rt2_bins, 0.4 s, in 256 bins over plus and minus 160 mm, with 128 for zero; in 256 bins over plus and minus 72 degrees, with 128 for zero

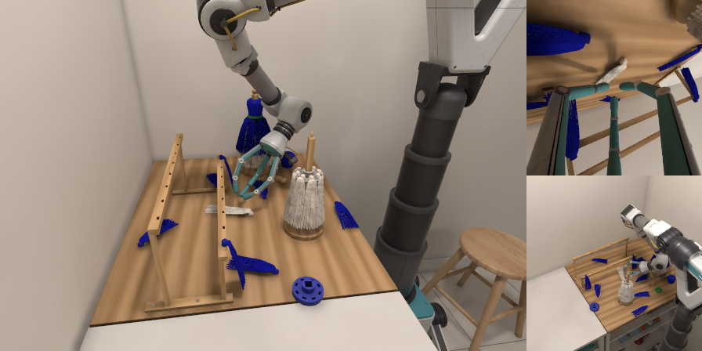R -4 -549 58, 44 -62 -65, 76 -13 63, 22, tips 0 -17 199, 15 9 199, -15 9 200. Base. Camera 710 -595 518, -86 13 -49, 14 99 1

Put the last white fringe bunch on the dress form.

0 131 134 132 126 173 169 223 128 128 128 128 128 128 128 128 128 128 128 128
